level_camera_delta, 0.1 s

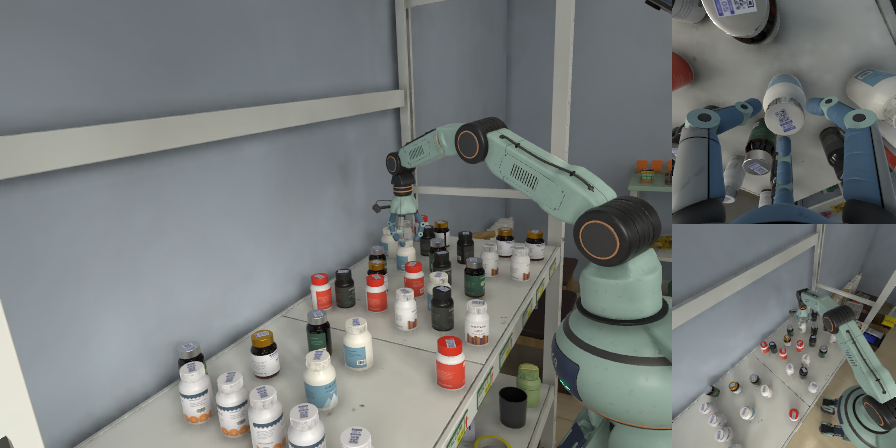R 184 493 1502, 0 100 0, 34 0 94, 57, tips 0 -37 146, 32 18 146, -30 18 146. Base. Camera 601, -2 27 96, 100 8 0

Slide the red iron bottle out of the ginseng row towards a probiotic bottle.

R493475483500500500505t500499501i502501501m497501501 B500500500
